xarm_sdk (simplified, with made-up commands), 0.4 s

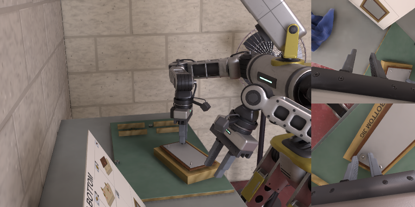R 361 -111 75, 0 1 -100, 49 87 1, 25. L 404 281 165, 39 -17 -90, 23 -93 28, 33. Base. Camera 718 1004 585, -21 -93 -31, -97 23 -2
right.set_servo_cartesian([361.2, -111.0, 75.2, 179.6, 0.0, 150.5])
right.set_gripper_position(195)
left.set_servo_cartesian([404.2, 280.8, 165.2, 162.9, -19.2, 19.6])
left.set_gripper_position(257)
base.move(0.0, 0.0, 0.0)

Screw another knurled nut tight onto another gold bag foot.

right.set_servo_cartesian([375.0, -177.0, 90.1, 179.7, 0.0, 155.4])
left.set_servo_cartesian([404.0, 280.7, 165.2, 162.9, -19.2, 19.6])
